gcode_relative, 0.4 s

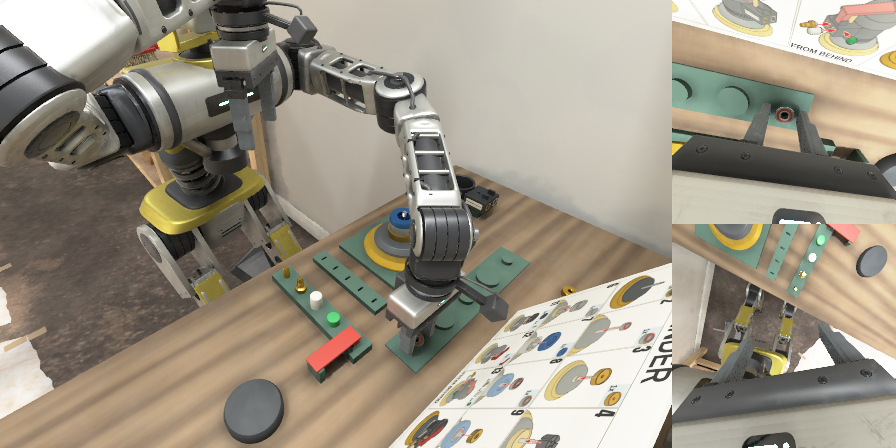R 230 -52 1072, 0 0 -100, 50 -87 0, 92. L 530 -46 807, 0 0 -100, -18 -98 0, 37. Base. Camera 639 -371 1289, -50 60 -63, 78 63 -1

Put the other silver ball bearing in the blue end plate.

T2 G91 G1 X0.0 Y0.2 Z0.3 A0.0 B0.0 C0.0 S23.2
